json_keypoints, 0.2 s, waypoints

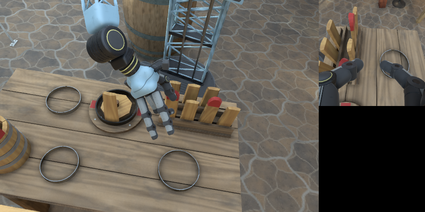R 742 135 1002, -15 68 -72, 97 23 2, 33, tips 0 -30 176, 30 123 159, 0 27 178, -30 125 157. Base. Camera 1201 246 1630, -56 -18 -81, -39 92 7
{"arm": {"points": [759.7, 53.5, 1087.7, 715.6, 128.9, 1001.1, 767.5, 141.4, 1002.1], "thumb": [0.0, -29.5, 175.5], "index": [30.3, 122.8, 158.7], "middle": [0.0, 27.2, 177.8], "ring": [-30.3, 124.6, 156.9]}, "base": [0.0, 0.0, 0.000]}

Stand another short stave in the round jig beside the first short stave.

{"arm": {"points": [733.9, 113.7, 1093.3, 689.1, 189.2, 1007.1, 742.1, 202.0, 1008.0], "thumb": [0.0, -30.2, 175.5], "index": [30.3, 125.0, 156.6], "middle": [0.0, 27.9, 177.7], "ring": [-30.3, 124.5, 157.1]}, "base": [-0.6, 0.0, 0.000]}
